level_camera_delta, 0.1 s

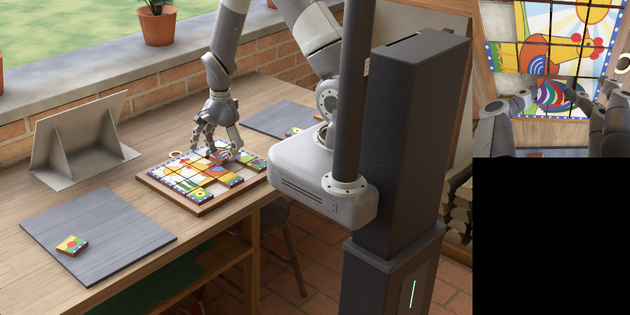R -57 851 1534, 0 100 0, -70 0 71, 50, tips 0 -38 176, 30 95 176, 0 35 178, -30 98 176. Base. Camera 906, -1 49 87, 100 2 0

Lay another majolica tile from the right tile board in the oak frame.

R500500500501500500485t500508498i500500500m500488497r500500500 B500500500
